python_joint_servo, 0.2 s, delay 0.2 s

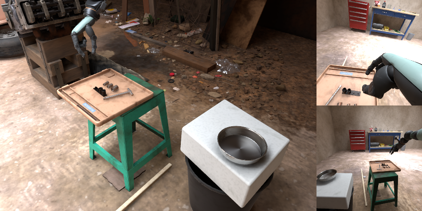R joints 10 -31 119 -25 -46 38, 287 77 563, 8 42 -90, 97 -26 -3, 15, tips 15 25 124, 22 67 126, 5 43 74, -11 41 66, -27 38 60. Torso joints 93. Base. Camera 741 945 996, -56 -58 -59, -72 70 0
arm.servo_j([0.171, -0.541, 2.076, -0.430, -0.804, 0.668])
arm.gripper.move(0.015)
arm.move_thumb(0.015, 0.025, 0.124)
arm.move_index(0.022, 0.067, 0.126)
arm.move_middle(0.005, 0.043, 0.074)
arm.move_ring(-0.011, 0.041, 0.066)
arm.move_little(-0.027, 0.038, 0.060)
torso.move(0.093)
base.move(0.000, 0.000, 0.000)

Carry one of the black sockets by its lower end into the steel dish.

arm.servo_j([0.176, -0.542, 2.093, -0.443, -0.819, 0.678])
arm.gripper.move(0.016)
arm.move_thumb(0.014, 0.025, 0.124)
torso.move(0.049)
